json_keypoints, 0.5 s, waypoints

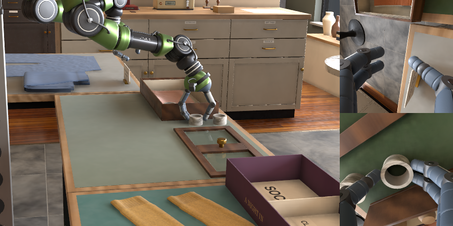R 546 -179 29, 0 0 -100, -87 50 0, 42, tips 0 -30 146, 12 29 147, -12 29 147. L 458 358 153, 56 -6 -83, -82 9 -56, 35, tips 0 27 146, 12 -26 146, -12 -26 146. Base. Camera -121 -1893 545, 31 91 -27, 95 -31 2
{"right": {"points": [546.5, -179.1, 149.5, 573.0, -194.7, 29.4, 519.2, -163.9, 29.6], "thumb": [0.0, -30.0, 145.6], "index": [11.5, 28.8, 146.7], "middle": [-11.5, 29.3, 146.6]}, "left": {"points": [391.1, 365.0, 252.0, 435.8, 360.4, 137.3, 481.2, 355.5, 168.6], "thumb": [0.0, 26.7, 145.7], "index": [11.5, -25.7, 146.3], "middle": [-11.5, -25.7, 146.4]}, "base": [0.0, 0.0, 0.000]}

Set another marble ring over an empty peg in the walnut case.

{"right": {"points": [546.4, -179.0, 149.1, 565.3, -190.1, 29.0, 526.8, -168.2, 29.1], "thumb": [0.0, -19.1, 142.7], "index": [11.5, 20.8, 145.0], "middle": [-11.5, 21.5, 145.1]}, "left": {"points": [391.1, 365.0, 251.9, 435.9, 360.4, 137.3, 481.2, 355.5, 168.4], "thumb": [0.0, 26.2, 145.6], "index": [11.5, -25.8, 146.2], "middle": [-11.5, -25.8, 146.3]}}
